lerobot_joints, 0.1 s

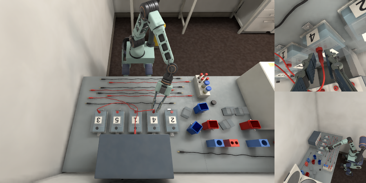R joints -28 20 -2 104 -58 40 93, 625 123 94, 64 -30 -70, 43 90 0, 24. Torso joints 136. Base. Camera 887 5 889, -44 0 -90, 0 100 0
{"j1.pos": -27.9, "j2.pos": 19.8, "j3.pos": -1.6, "j4.pos": 104.1, "j5.pos": -58.2, "j6.pos": 40.4, "j7.pos": 92.9, "grip.pos": 17, "t1.pos": 136.4, "forward.pos": 0.0, "left.pos": 0.0, "turn_left.pos": 0.0}

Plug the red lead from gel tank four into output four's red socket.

{"j1.pos": -28.6, "j2.pos": 17.3, "j3.pos": -0.8, "j4.pos": 104.7, "j5.pos": -56.7, "j6.pos": 42.6, "j7.pos": 91.5, "grip.pos": 17, "t1.pos": 136.4, "forward.pos": 0.0, "left.pos": 0.0, "turn_left.pos": 0.0}
